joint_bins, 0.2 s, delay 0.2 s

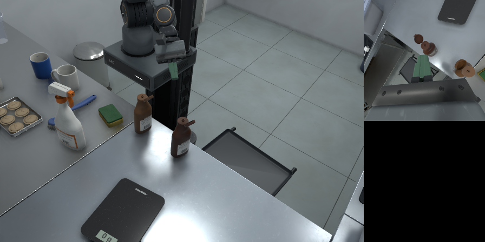R joints -63 -2 132 113 -6 89, 278 386 288, 41 60 -68, 68 -70 -21, 0. Torso joints 531. Camera 909 873 867, -59 -41 -70, -63 77 8

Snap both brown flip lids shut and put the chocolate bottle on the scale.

124 141 117 129 99 142 3 128
